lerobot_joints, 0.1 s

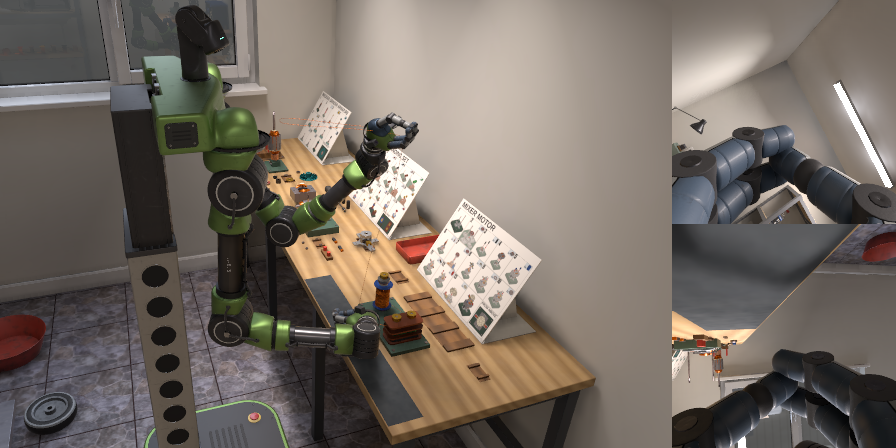R joints 19 -12 99 75 -82 164, 379 -101 62, -25 90 -36, -96 -28 -3, 0, tips 0 -1 143, 12 2 145, -12 2 145. L joints -30 30 110 132 -45 64, 502 -195 655, 23 -87 43, -55 25 80, 0, tips 0 0 143, 12 -3 145, -12 -2 145. Torso joints 610. Base. Camera -110 -1357 1074, 31 83 -47, 94 -34 3
{"right_j1.pos": 19.3, "right_j2.pos": -11.6, "right_j3.pos": 98.6, "right_j4.pos": 75.4, "right_j5.pos": -82.5, "right_j6.pos": 163.5, "right_grip.pos": 0, "right_thumb_x.pos": 0.0, "right_thumb_y.pos": -0.6, "right_thumb_z.pos": 142.7, "right_index_x.pos": 11.5, "right_index_y.pos": 1.7, "right_index_z.pos": 145.2, "right_middle_x.pos": -11.5, "right_middle_y.pos": 1.8, "right_middle_z.pos": 145.3, "left_j1.pos": -30.3, "left_j2.pos": 30.0, "left_j3.pos": 109.7, "left_j4.pos": 131.5, "left_j5.pos": -44.8, "left_j6.pos": 63.6, "left_grip.pos": 0, "left_thumb_x.pos": 0.0, "left_thumb_y.pos": -0.1, "left_thumb_z.pos": 142.7, "left_index_x.pos": 11.5, "left_index_y.pos": -2.5, "left_index_z.pos": 145.3, "left_middle_x.pos": -11.5, "left_middle_y.pos": -2.4, "left_middle_z.pos": 145.3, "t1.pos": 609.7, "forward.pos": 0.0, "left.pos": 0.0, "turn_left.pos": 0.0}

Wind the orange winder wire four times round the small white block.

{"right_j1.pos": 15.0, "right_j2.pos": -13.1, "right_j3.pos": 99.6, "right_j4.pos": 76.8, "right_j5.pos": -78.0, "right_j6.pos": 163.0, "right_grip.pos": 0, "right_thumb_x.pos": 0.0, "right_thumb_y.pos": 15.9, "right_thumb_z.pos": 132.9, "right_index_x.pos": 11.5, "right_index_y.pos": -13.2, "right_index_z.pos": 137.1, "right_middle_x.pos": -11.5, "right_middle_y.pos": -13.1, "right_middle_z.pos": 137.2, "left_j1.pos": -29.0, "left_j2.pos": 29.3, "left_j3.pos": 111.1, "left_j4.pos": 131.5, "left_j5.pos": -45.1, "left_j6.pos": 65.0, "left_grip.pos": 0, "left_thumb_x.pos": 0.0, "left_thumb_y.pos": -17.0, "left_thumb_z.pos": 132.2, "left_index_x.pos": 11.5, "left_index_y.pos": 11.8, "left_index_z.pos": 137.8, "left_middle_x.pos": -11.5, "left_middle_y.pos": 11.8, "left_middle_z.pos": 138.0, "t1.pos": 609.7, "forward.pos": 0.0, "left.pos": 0.1, "turn_left.pos": 0.0}
